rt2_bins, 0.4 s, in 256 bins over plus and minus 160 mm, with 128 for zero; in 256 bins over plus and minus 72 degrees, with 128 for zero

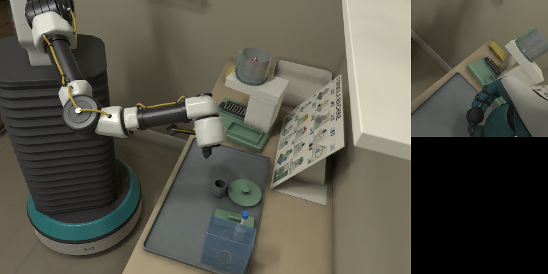R 443 -481 900, 11 8 -99, 38 92 12, 22, tips 15 26 124, 25 64 126, 6 64 125, -10 43 56, -22 41 51. Base. Camera 158 -1181 1633, 27 69 -67, 96 -27 11

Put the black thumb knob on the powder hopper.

0 167 162 182 136 122 114 235 128 128 128 127 127 127 128 128 128 128 128 128 128 128 128 128 128 128
